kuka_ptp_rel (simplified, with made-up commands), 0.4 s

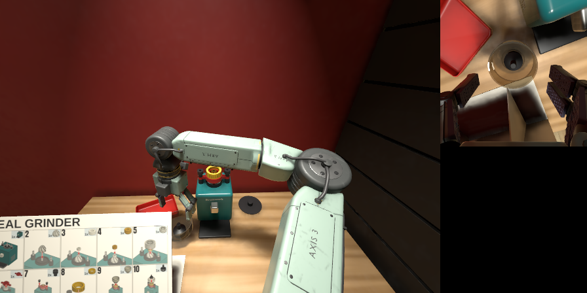R joints 18 109 -79 113 -68 92 99, 543 288 146, 0 0 -100, -3 -100 0, 99. Torso joints 600. Base. Camera 242 30 577, 83 29 -47, 33 -94 0

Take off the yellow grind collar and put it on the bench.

PTP_REL {A1 3.56, A2 4.33, A3 3.64, A4 -10.80, A5 4.33, A6 5.89, A7 2.59}
GRIP(70.6)
